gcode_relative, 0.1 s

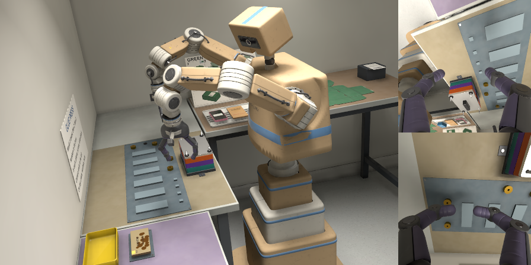R 452 -300 136, 0 0 -100, -1 100 0, 26, tips 0 -22 130, 0 21 130. L 430 198 182, -6 -23 -97, 96 -27 0, 68, tips 0 43 146, 0 -42 147. Base. Camera 509 1498 810, -11 -92 -39, -98 17 -12

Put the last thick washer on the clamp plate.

T1 G91 G1 X-1.1 Y1.2 Z0.9 A0.0 B0.0 C0.0 S25.3
T2 G91 G1 X-1.2 Y1.4 Z0.2 A-0.1 B-0.1 C0.0 S68.9
M100 (base) 2.6 -2.6 0.0
